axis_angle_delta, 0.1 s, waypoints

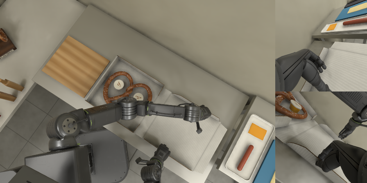R 444 43 58, 13 -2 -99, 67 74 7, 0, tips 13 30 103, 18 39 104, 5 40 103, -9 40 102, -23 40 92. L 677 165 99, -2 -21 -98, -97 -24 7, 42, tips 6 15 101, 19 -40 103, 4 -38 102, -9 -37 99, -20 -41 89. Base. Camera 335 149 1153, 4 20 -98, 99 -17 0

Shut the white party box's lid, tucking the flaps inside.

right position: -0.6 0.6 1.8; rotation: -0.50 -0.87 0.00 5.6; gripper: 0.0; thumb: 0.7 4.1 -2.8; index: -0.4 -2.6 -1.7; middle: -0.1 -0.8 -0.5; ring: 0.0 -0.6 -0.4; little: 0.1 -0.2 -0.1
left position: 0.0 -5.1 3.4; rotation: -0.02 -0.18 -0.98 17.4; gripper: 4.2; thumb: 0.0 0.0 0.0; index: 0.0 0.0 0.0; middle: 0.0 0.0 0.0; ring: 0.0 0.0 -0.1; little: 0.0 0.0 0.1
base: 0.0 0.0 0.0
